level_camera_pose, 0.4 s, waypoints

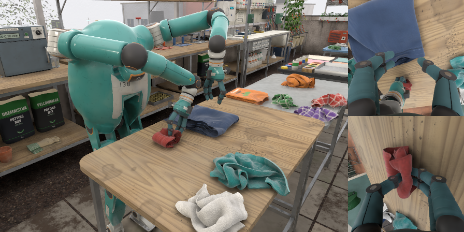R -13 480 933, -38 81 -44, 54 59 61, 8, tips 0 -13 144, 12 13 146, -12 13 145. L 175 365 1044, 0 100 0, 52 0 -85, 49, tips 0 34 146, 12 -33 147, -12 -32 147. Base. Camera 1317, 0 39 92, 100 1 0
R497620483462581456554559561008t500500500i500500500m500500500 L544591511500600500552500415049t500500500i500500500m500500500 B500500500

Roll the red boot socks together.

R498620485471589465559545567023t500491502i500507501m500507502
